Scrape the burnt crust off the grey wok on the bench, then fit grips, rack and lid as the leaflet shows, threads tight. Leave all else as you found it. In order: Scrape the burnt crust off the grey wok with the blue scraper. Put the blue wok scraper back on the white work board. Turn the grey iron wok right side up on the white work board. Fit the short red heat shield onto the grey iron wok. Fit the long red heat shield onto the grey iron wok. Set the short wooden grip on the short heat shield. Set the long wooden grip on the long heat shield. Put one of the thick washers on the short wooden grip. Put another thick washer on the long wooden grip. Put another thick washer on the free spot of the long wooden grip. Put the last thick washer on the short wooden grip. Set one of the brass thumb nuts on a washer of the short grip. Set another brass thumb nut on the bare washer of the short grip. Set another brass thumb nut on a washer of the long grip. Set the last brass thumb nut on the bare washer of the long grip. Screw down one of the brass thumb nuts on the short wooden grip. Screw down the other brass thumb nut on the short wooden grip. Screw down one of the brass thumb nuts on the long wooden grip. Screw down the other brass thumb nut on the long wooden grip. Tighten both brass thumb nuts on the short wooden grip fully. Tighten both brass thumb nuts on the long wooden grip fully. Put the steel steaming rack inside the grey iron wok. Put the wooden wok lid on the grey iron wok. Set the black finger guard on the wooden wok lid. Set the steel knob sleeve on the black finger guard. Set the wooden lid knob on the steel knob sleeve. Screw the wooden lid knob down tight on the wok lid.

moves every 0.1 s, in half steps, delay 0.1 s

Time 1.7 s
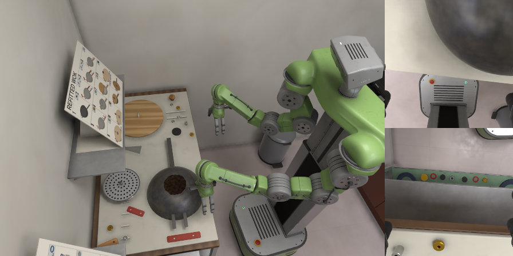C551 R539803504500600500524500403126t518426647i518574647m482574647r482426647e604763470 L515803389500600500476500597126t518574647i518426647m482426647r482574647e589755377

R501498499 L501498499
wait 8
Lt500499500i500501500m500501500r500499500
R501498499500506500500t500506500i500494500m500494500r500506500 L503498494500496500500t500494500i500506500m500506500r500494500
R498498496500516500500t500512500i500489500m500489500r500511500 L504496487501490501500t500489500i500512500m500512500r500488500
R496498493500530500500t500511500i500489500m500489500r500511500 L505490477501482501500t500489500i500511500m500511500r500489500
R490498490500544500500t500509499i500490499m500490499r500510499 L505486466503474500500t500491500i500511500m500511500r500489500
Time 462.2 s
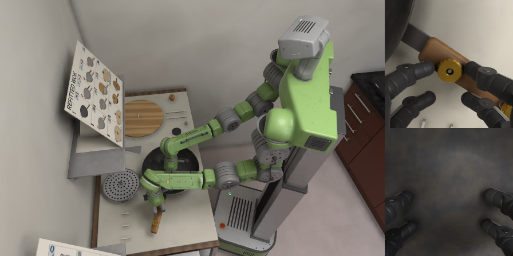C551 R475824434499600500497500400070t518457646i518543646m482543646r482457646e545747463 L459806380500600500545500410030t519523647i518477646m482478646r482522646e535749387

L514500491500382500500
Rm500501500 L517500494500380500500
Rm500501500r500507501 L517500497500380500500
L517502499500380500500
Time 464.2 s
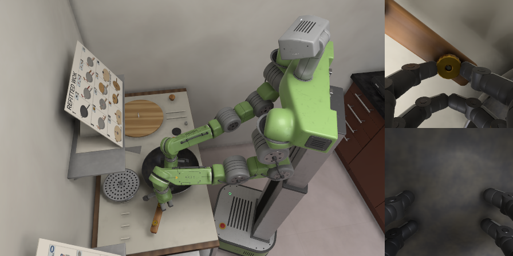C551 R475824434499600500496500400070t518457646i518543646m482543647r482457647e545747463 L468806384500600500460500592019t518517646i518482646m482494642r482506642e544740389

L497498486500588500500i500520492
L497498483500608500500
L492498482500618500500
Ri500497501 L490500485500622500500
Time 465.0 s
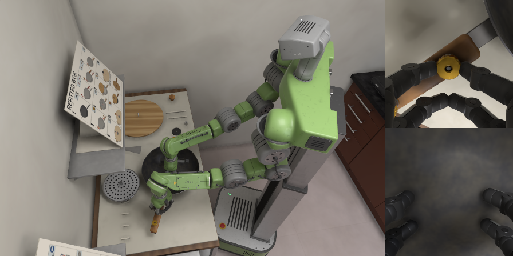C551 R475824434499600500496500400069t518457646i518543646m482542646r482456647e545747463 L465806378500600500588500547019t518516646i518481646m482494642r482506642e541746387

L480500503500622500500
L480498509500622500500
L482500510501622501500
Ri500498501 L483500512501622501500
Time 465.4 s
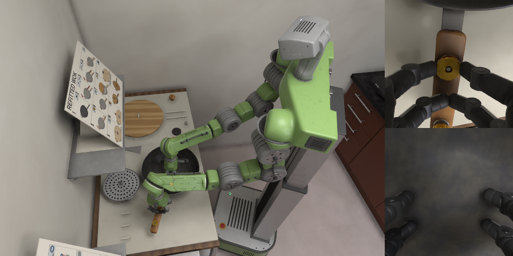C551 R475824434499600500496500400069t518457646i518543646m482543646r482456647e545747463 L462806378501600500597499476018t518516646i518482646m482494642r482506642e538748387

L486500515500620500500
Rr500507500 L489500517500620500500
L492500520500620500500t500486494i499518493
L496500521500620500500
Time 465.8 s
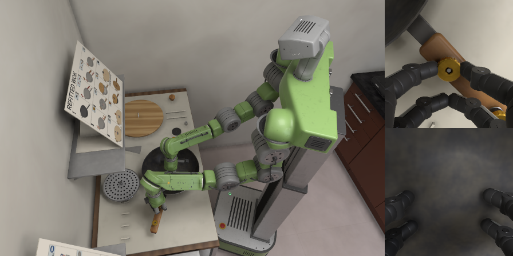C551 R475824434499600500496500400070t518457646i518543646m482543646r482457646e545747463 L459806380500600500547500412018t519517646i518483646m482494642r482506642e535750387

L502500521500620500500
L505500521500620500500
Rr500507501 L509500520500620500500
Rm500499500 L512500517500620500500
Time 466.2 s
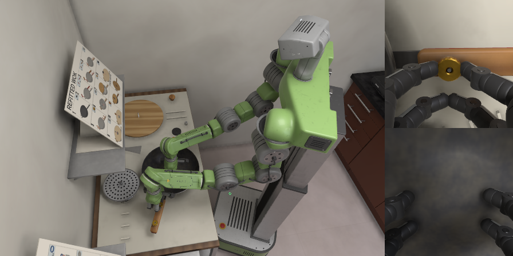C551 R475824434499600499496499400070t518457646i518543646m482543646r482457646e545747463 L459806384500600500455500411018t519517646i518483646m482494642r482506642e535754389

Rt500499500 L515500514501620499500
L516500512499616499500t500489496i499513495m500506497r500494497
L516500507499600499500t500496499i500505499m500502499r500498499
L513500504500578500500t500501500i500499500m500499500r500501500
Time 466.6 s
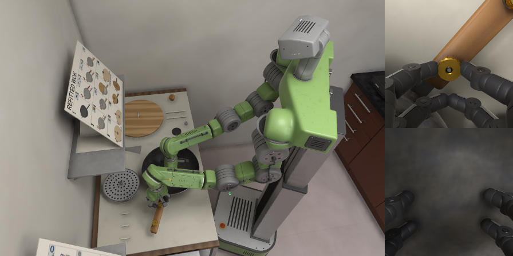C551 R474824434499600499497499400070t518457646i518543646m482543646r482457646e545747463 L461806386500600500407500464018t519517646i518483646m482494642r482506642e537757389

Ri500498502r500508502 L507500501501544499500t500501500i500499500m500499500r500501500
L501500501500512500500t500501500i500498500m500498500r500502500
L496500502500474500500t500502500i500498500m500498500r500502500
L492502500500444500500t500504500i500496500m500493501r500507501
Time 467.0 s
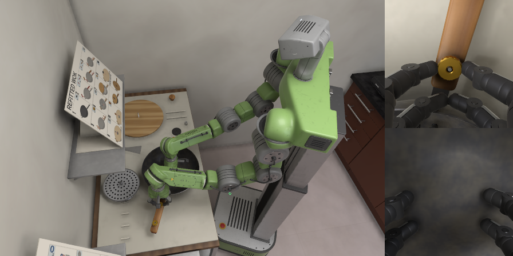C551 R475824434499600500496500400071t518457646i518543647m482543646r482457647e545747463 L463806387500600500400500497023t519519647i518481647m482492643r482508643e538758390

Rr500507501 L487502496500414500500i500497500m500490503r500510503
L484500493500392500500m500490503r500510503
Ri500497501 L484500491500382500500t499500499m500492502r500508502
L487500488500382500500m500495501r500505501
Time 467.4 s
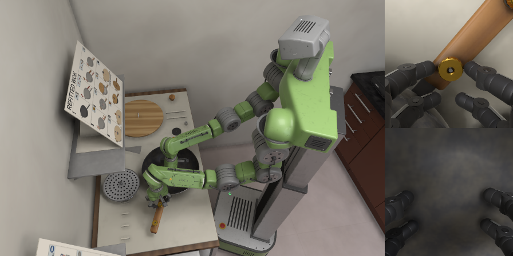C551 R475824434499600500496500400071t518457646i518543647m482543646r482457647e545747463 L460806386500600500422500438030t519523647i518478647m482482646r482518646e536755389

L490500485500382500500r500503501
Ri500497500 L494500483500380500500
L497500483500380500500
Rr500506500 L501500482500382500500r500501500
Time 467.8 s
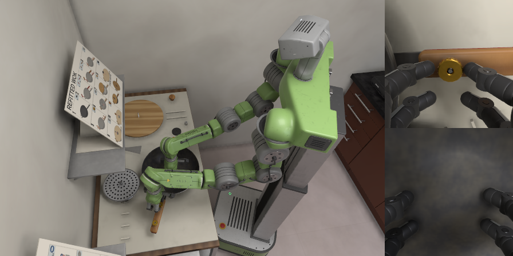C551 R475824434499600500496500400071t518457646i518543647m482543646r482457647e545747463 L459806383500600500494500400029t518523646i518477647m482478646r482522647e535751388

L505500483500382500500
L508500486500382500500
L511500488500380500500
Rm500501500 L514500491500380500500
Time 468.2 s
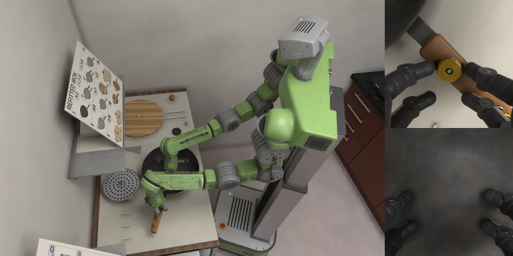C551 R474824434499600500496500400070t518457646i518543646m482543646r482457646e545747463 L460806379500600500570500428029t518523646i518477647m482478646r482523647e537747387

L517500494499380499500
Rr500507501 L517500497500382500500
R507526504 L518500501500382500500
L519500504500382500500
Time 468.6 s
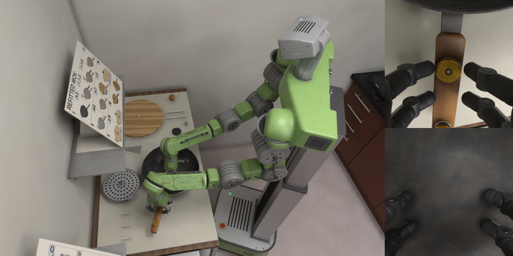C551 R474824434499600500496500400071t518457646i518543646m482543646r482457646e545747463 L463806378500600500600500504029t518523646i518477647m482478646r482523647e540744387

Ri500497502r500506502 L514500508500380500500
Rm500501501 L512502511500380500500
L510502515500382500500
L509502517501382499500
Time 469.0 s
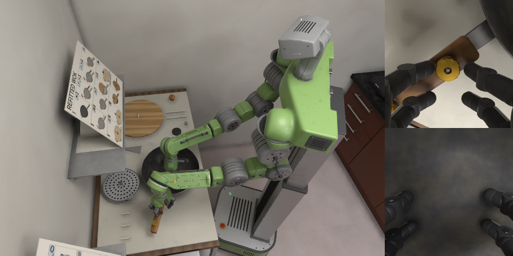C551 R474824434499600500496500400070t518457646i518543647m482544647r482457647e545746463 L467806379500600500563500577029t518523646i518477647m482478646r482523647e543740388

Ri500497501m500499499 L505500518500380500500
L501500517500384500500t500499500i500503500m500502500r500497500
L498500517500400500500t500493500i500508500m500507500r500492500
L495500514500420500500t500496500i500502499m500501500r500498499
